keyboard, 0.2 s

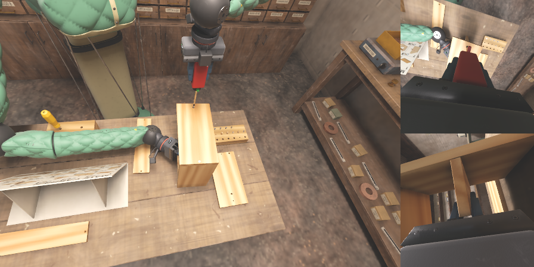R 59 750 310, 83 0 -56, 0 100 0, 16. L 51 430 470, 0 100 3, 98 -1 20, 42. Base. Camera 868, 11 85 51, 99 -13 0

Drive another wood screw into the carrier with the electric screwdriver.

R> x16 L> x10
